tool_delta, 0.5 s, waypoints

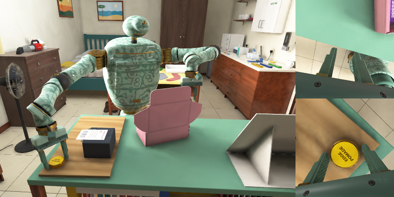R -346 496 578, 13 99 -11, -63 0 -77, 67. L 248 386 971, 5 99 -13, -100 5 -1, 32. Base. Camera 1325, 1 37 93, 100 -1 0

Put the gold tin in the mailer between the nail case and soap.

R499500501500500500494 L500500500 B500500500
